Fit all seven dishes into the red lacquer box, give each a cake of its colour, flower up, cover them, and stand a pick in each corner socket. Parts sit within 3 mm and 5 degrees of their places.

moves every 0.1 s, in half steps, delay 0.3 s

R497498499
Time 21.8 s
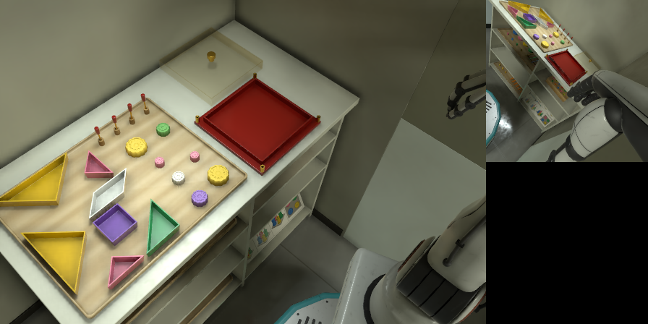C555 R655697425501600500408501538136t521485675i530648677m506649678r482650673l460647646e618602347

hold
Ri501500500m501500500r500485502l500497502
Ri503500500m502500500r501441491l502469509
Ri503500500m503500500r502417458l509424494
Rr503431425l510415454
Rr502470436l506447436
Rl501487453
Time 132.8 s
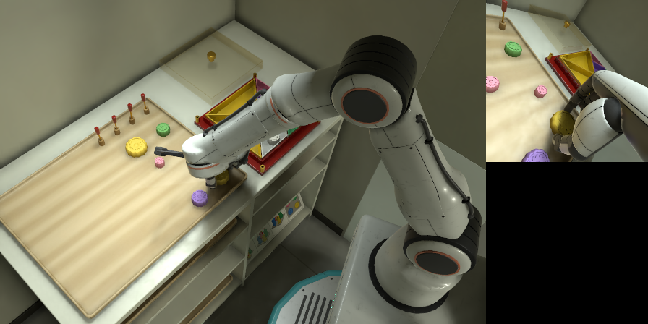C555 R497756426500600501528500596029t522531676i522601678m509561595r486558584l470558576e554613366

R507440524500506500500t500508499m500502498r500502498l500501498
R514440549499510498500
R521454573498514497500
R524472588498518497500t500509499i500491499m500501499r499502499
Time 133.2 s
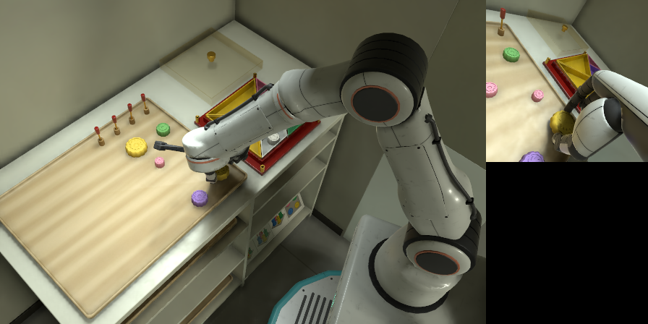C555 R497748428499600501530499596028t522532676i522601678m509563591r486559580l469559573e558610365

R526488594498520497500
R526496594501520497500
R527498595501522497500
R526498597501522497500
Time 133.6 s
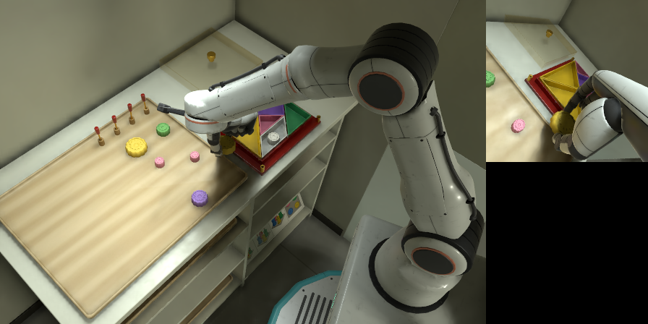C555 R501741443501600499540501592028t521532676i521600678m509564590r486561579l469559572e560610369

R526500597501520497500
R526500594501518497500
R527502591501518497500
R524508583502518499500
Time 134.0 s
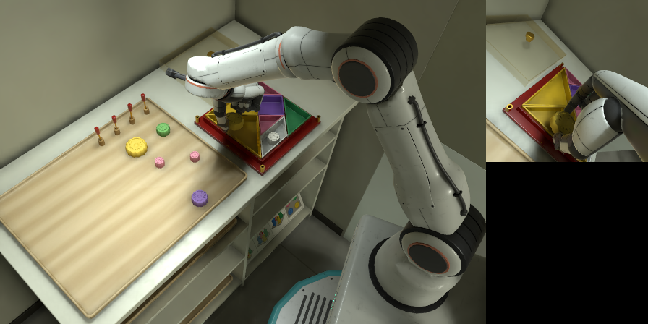C555 R508741467503600497555501583028t521533676i521600678m509564589r485561579l469560572e557618384

R516514562503514498500
R510516539503508498500
R505510518
hold
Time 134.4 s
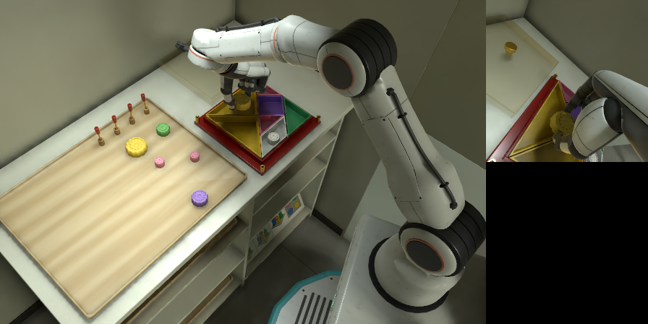C555 R512743485505600495566501575028t521533676i521600678m509564589r485561579l469560572e554628395

hold
hold
hold
hold
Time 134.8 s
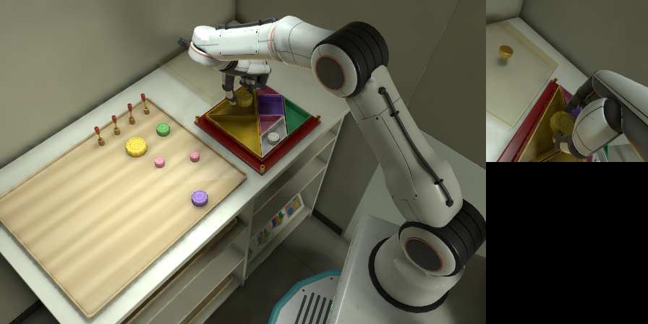C555 R513745488505600496567500574028t521533676i521600678m509564589r485561579l469560572e554630396

R501496497
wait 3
R501510497502502503500
R501522497503502505500
R502528496503502505500
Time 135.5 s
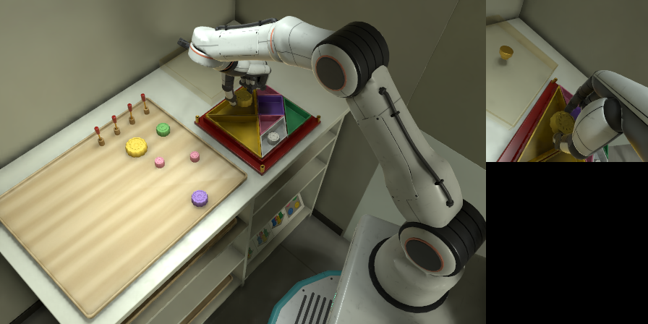C555 R513744487505600496567499574028t521533676i521600678m509564589r485561579l469560572e554629396

R501526497
R502524496
R502518499
R502506499
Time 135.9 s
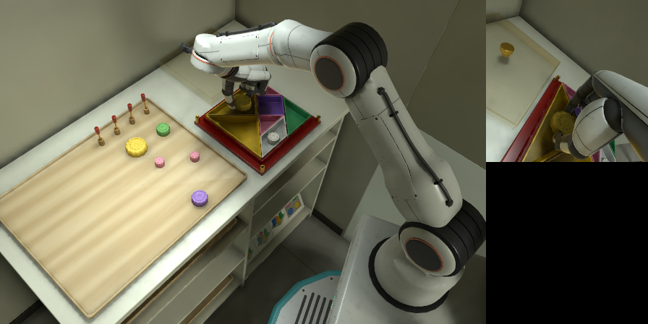C555 R513749487502600498568500574028t521533676i521600678m509564589r485561579l469560572e553630396

hold
hold
Rt500504499i501495499
Rt501500500i500499500
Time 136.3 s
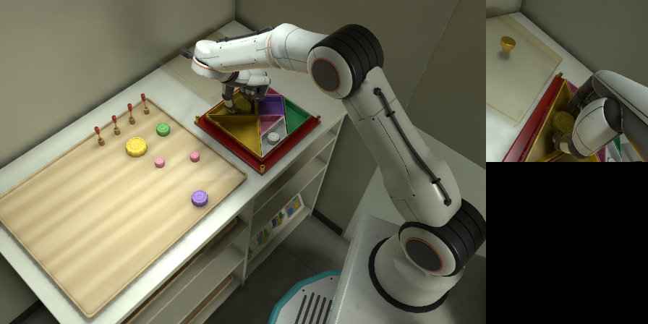C555 R513753487502600498568500574028t521533676i521600678m509564589r485561579l469560572e553632397

Rt500499500i500501500
Rt500499500i500502500
Rt500498500i500502500
Rt500497500i500502500
Rt500492500i500508500m500498506r500498505l501498504
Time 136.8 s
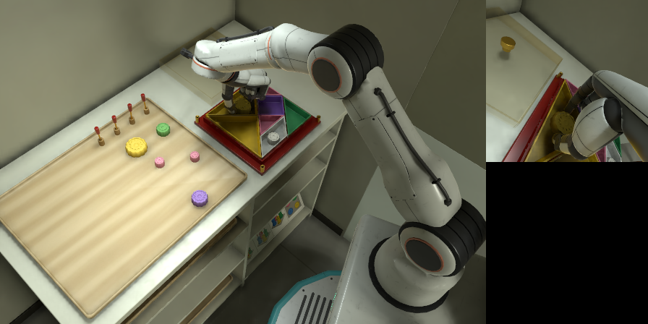C555 R513753487502600498568500574031t522531677i521602678m509564589r485561579l469560572e553632397

Rm500499508l500498504
Rt500496500m500500508r500497509l501497508
Rt500499500m500500508r500499506l500499505
Rm500499507r500500505l501500504
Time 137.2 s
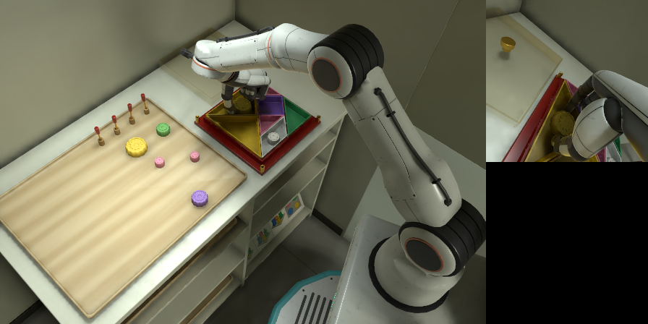C555 R513753487502600498568500574040t521524677i521609678m509563594r485559583l469558575e553632397

Rm500499506r500500503l501500502
Rr500500503l501500502
Rr500500503l500500502
R500492500t499499500r500499502l500500502
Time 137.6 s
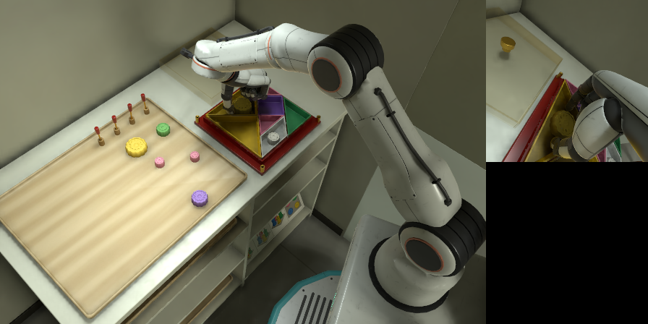C555 R513753487502600498568500574041t522524676i521610678m509562604r486558590l469557581e553632397

R498478501r500499502
R500466500l501499501
R501460497l501499501
R501470497
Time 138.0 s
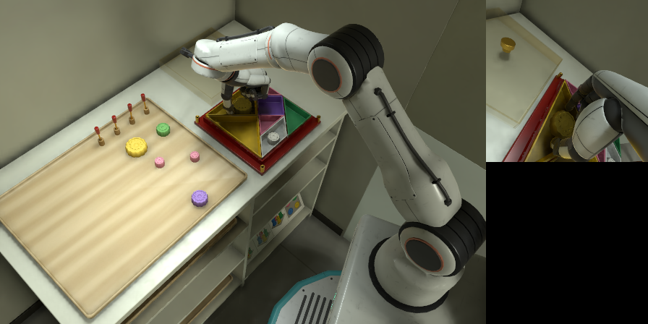C555 R513752487502600498568500574042t521523676i521610678m509562605r486558593l469556584e553632397

R502486499
R502496499
hold
hold
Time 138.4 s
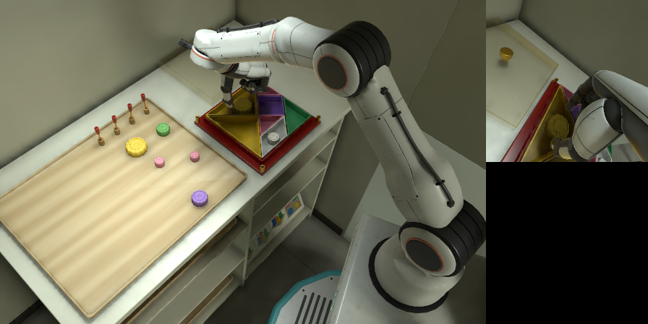C555 R512745487502600498568500574042t521523676i521610678m509562605r486557594l470555585e554629396

R485484493500498500500t500501500i500498500
R465470485500494500500
R440470473502490499500
R420482465501488502500
R408492462501486502500
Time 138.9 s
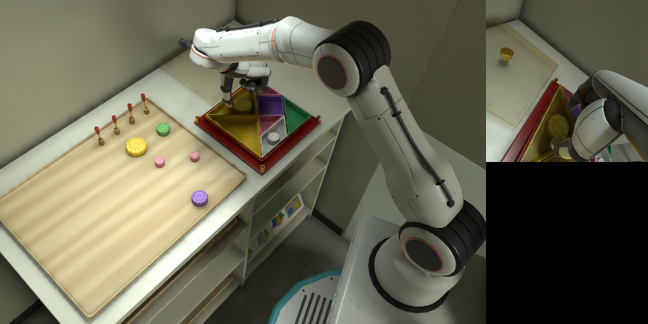C555 R511744487502600498567500574042t521523676i521610678m509562605r486557594l470555585e554629395

R407494460501486502500
R404498460501486502500
R404500460501484502500
R405502461499484503500
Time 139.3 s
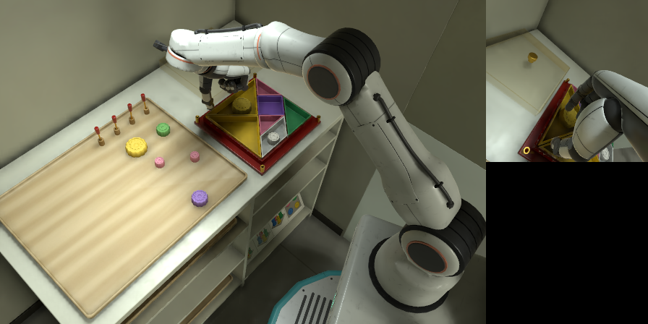C555 R495740480502600499561499579041t521523677i521609678m509562605r486557594l470555585e548630391

R408504462501486504500
R413516466502486503500
R422530469502488503500
R448538478499492503500
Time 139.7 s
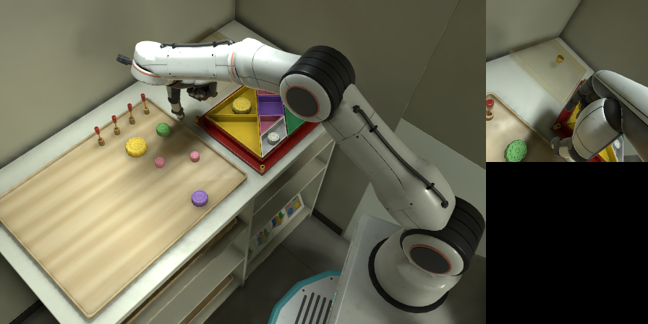C555 R474740472502600500552499586041t521524677i521609678m509562605r486557594l470555585e540637387

R475536488499494503500
R493522497
hold
hold
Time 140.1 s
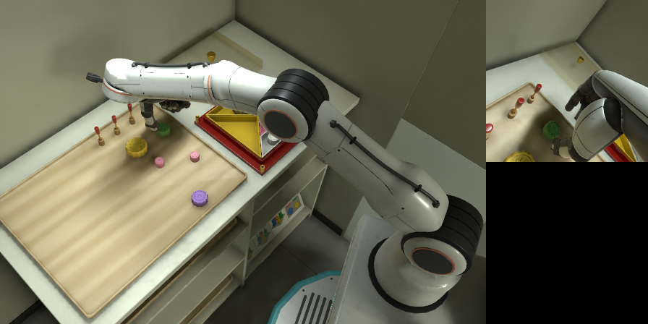C555 R457747465501600501544499590041t521524677i521609678m509562605r486557594l470555585e531648385

hold
hold
hold
hold
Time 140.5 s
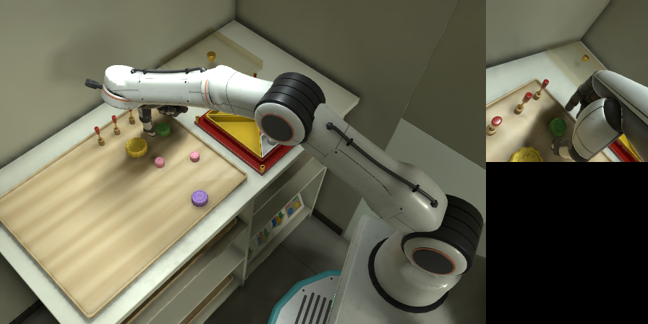C555 R456749464500600501543499590041t521524677i521609678m509562605r486557594l470555585e531648385

R503498501
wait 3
R502512499t500506500i500494500
R500528500501502502500
R502534499i500494500
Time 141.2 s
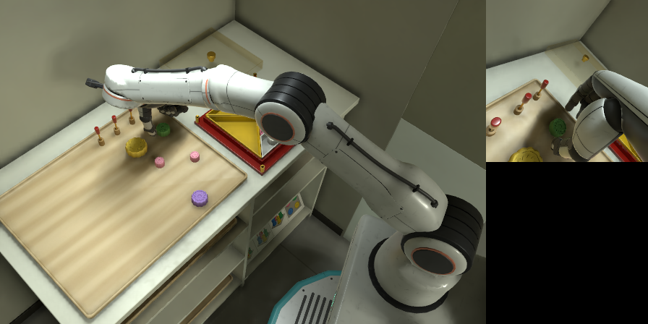C555 R456749465500600501543499590041t521524677i521609678m509562605r486557594l470555585e531648385

R502526499t500501500i500498500
R502512499t501505499i501494499m500500499r500500498l500500498
Rt501500500i500498500m500500501r500500499l501500500
Rt500503500i500496500m500500499r500500499l500500499
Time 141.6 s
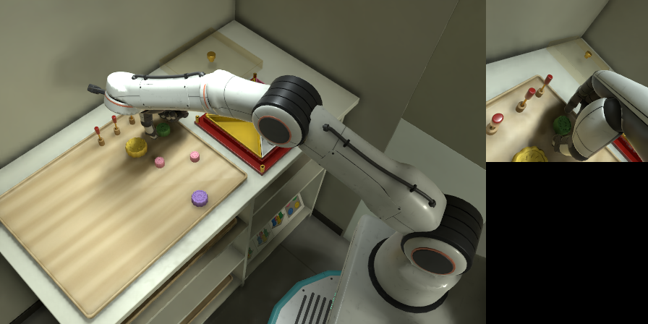C555 R456755465500600501544499590032t521529677i521603678m509562605r486557594l470555585e530650385

Rt500500501i500502500m500500501r500500501l500500501
Rt500501500i500498500
Rt500504500i500495500
Rt500505500i500496500
Ri500495500
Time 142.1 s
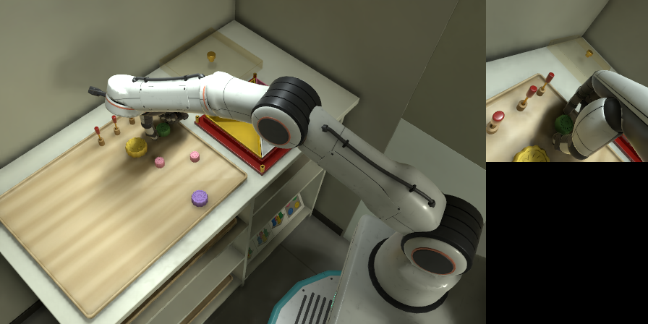C555 R456756465499600501544499590028t522532677i522600678m509562605r486557593l469555584e530651385

Rt500504500i500495500
Rt500504500
Rt499500500i500499500
Rt500503499i500496499m499500499r500500499l501500499
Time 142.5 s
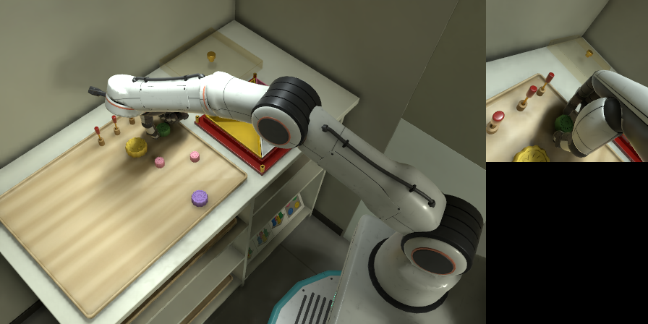C555 R456756465499600501544499590021t522536677i522595678m509562605r486557594l469555585e530651386

Rt500507498i500492498m500500496r500500496l501501497
Rt501510497i501490497m500499495l501501496
Rm500500495r500500496l501501496
Rt500510498i501491498m500500495r500500496l501501496
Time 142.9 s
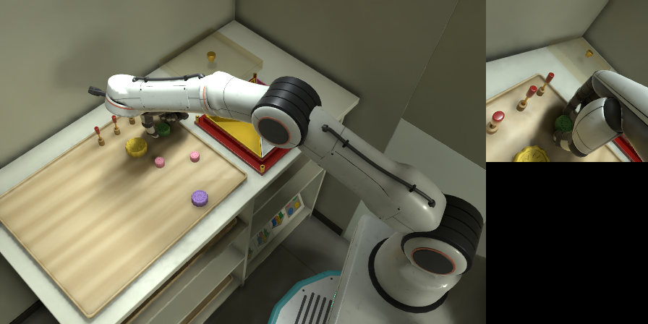C555 R456756465499600501544499590018t522538676i522593678m509562604r486557592l470556583e530651386

Rm500500496r500500496
Rm500500496r500501496l500501497
Ri501491498m500500496r500501496l500501497
R502494499m500500496r500501496l500501497
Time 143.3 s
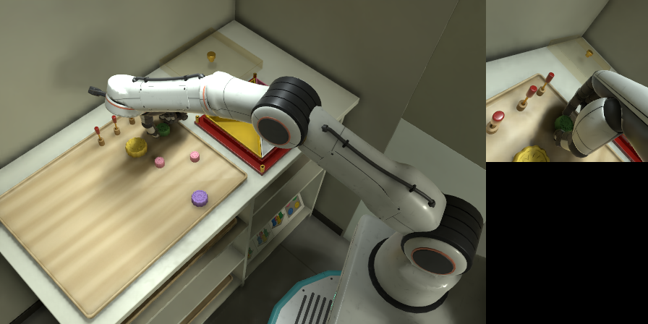C555 R456756465500600501544499590016t522540676i522591678m509562597r486557587l470557578e530651385

R503476501m500500496r500501496l500501497
R506454501
R521432502499496498500m500501497r499502498l500501498
R541426503498494497500
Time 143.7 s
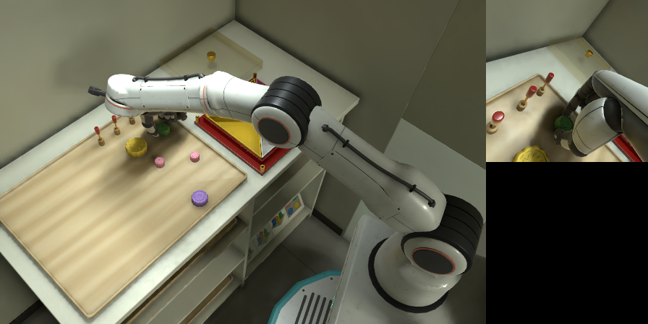C555 R456754465500600501544499590015t522540676i522591678m509562592r486558582l469558574e530650385

R566436508497490495500m500502498r499502499
R587458510496486491500
R598478512496486491500
R600490511496486491500
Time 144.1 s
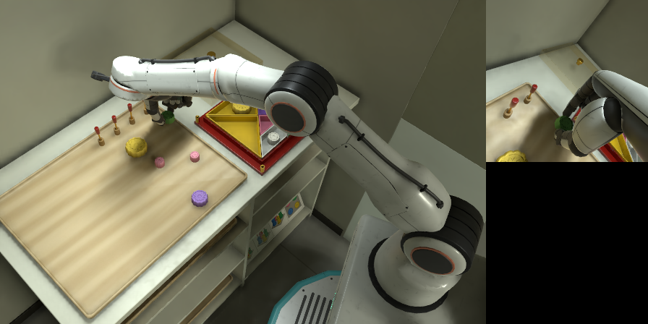C555 R464740466501600500539499592015t522540676i522590678m510563589r485560580l469559572e538637384

R601496513496486491500
R601498513498486490500
R603498511498486490500
R600498511498486490500
